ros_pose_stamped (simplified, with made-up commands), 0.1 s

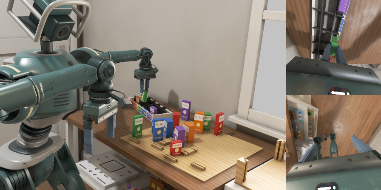R 364 -202 243, 0 0 -100, 0 -100 0, 110. L 121 704 128, 0 0 -100, -66 -75 0, 18. Base. Camera 798 -959 647, -36 88 -29, 92 39 4
right_pose: {position: {x: 0.3643, y: -0.2020, z: 0.2433}, orientation: {x: -1.000, y: 0.000, z: 0.000, w: 0.000}}
right_gripper: {position: 0.1100}
left_pose: {position: {x: 0.1212, y: 0.7036, z: 0.1277}, orientation: {x: -0.935, y: 0.354, z: -0.001, w: 0.001}}
left_gripper: {position: 0.0184}
base: {forward: 0.0000, left: 0.0000, turn_left: 0.000}

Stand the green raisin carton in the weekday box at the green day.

left_pose: {position: {x: 0.1219, y: 0.7028, z: 0.1077}, orientation: {x: -0.935, y: 0.354, z: -0.001, w: 0.001}}
left_gripper: {position: 0.0165}
base: {forward: -0.0001, left: 0.0001, turn_left: 0.000}
